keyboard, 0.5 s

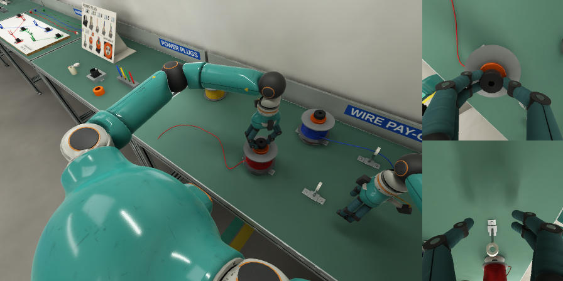R 357 667 297, -17 98 15, -64 0 -77, 66, tips 0 -42 146, 12 41 146, -12 41 147. L 122 606 503, -3 100 0, 98 3 19, 29, tips 0 23 144, 12 -23 146, -12 -24 146. Base. Camera 744, -7 76 65, 100 9 0

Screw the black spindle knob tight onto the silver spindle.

L> a1 e56 j1 x15
